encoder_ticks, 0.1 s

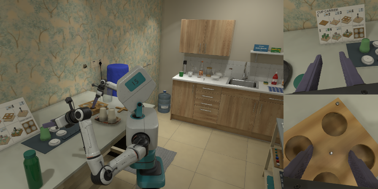R joints 125 76 -109 62 -81 84 -21, 511 -620 1124, 43 5 -90, 11 -99 -1, 84. L joints 90 55 -26 99 -99 90 14, 539 293 1400, 83 -38 -41, -42 -91 0, 42. Torso joints 395. Base. Camera 72 1261 1920, -2 -94 -34, -100 2 2
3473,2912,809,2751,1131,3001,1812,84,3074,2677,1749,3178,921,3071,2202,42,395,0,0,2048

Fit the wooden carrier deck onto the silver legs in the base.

3473,2915,809,2754,1131,2999,1813,96,3074,2677,1749,3178,921,3071,2202,42,395,0,0,2048
